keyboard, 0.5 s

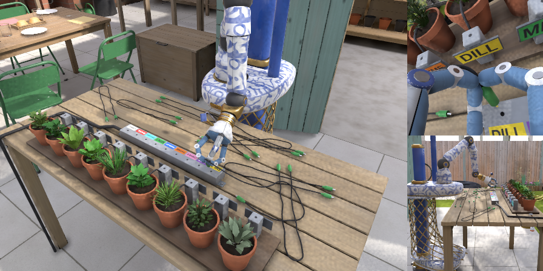R 2 634 732, -42 47 -77, -23 77 59, 1, tips 0 -4 133, 10 7 133, -9 5 132. Base. Camera 736, -1 58 81, 100 1 0

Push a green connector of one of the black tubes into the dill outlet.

> d3 f8 w7 x1
